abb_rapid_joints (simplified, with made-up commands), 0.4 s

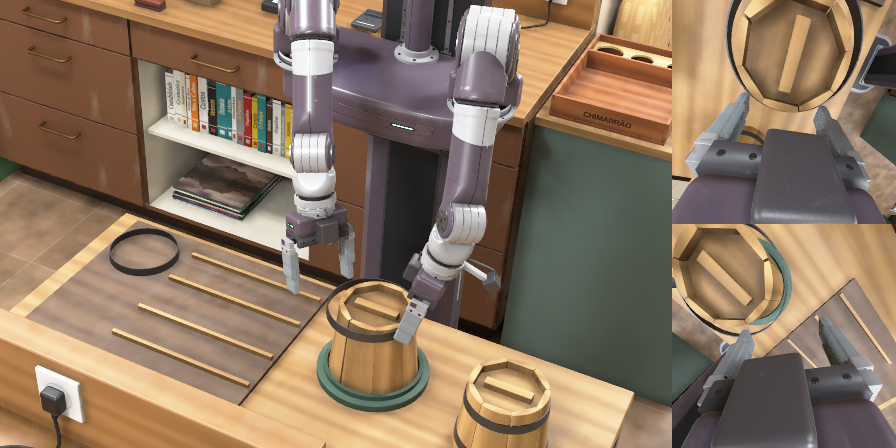R joints -30 49 12 83 11 23 -37, 502 90 979, 17 18 -97, 84 -54 5, 94. L joints 17 52 6 95 28 34 -126, 484 260 951, 3 -27 -96, -100 -10 -1, 94. Torso joints 814. Base. Camera 1797 761 2149, -72 -36 -59, -47 88 3
T_ROB_R: MoveAbsJ [-30.3,48.5,11.6,82.8,10.9,23.4,-37.1], v10, fine, tool0;
T_ROB_R: g_MoveTo 94.0;
T_ROB_L: MoveAbsJ [17.2,52.0,5.6,94.6,28.2,33.8,-126.1], v10, fine, tool0;
T_ROB_L: g_MoveTo 94.0;
Set_torso [814.3];
Set_base [0.0,0.0,0.0];

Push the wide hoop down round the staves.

T_ROB_R: MoveAbsJ [-26.5,53.4,12.4,74.3,24.9,34.4,-82.3], v100, fine, tool0;
T_ROB_L: MoveAbsJ [16.9,51.9,5.7,94.7,28.9,34.1,-126.7], v10, fine, tool0;
Set_base [0.1,-0.2,0.0];
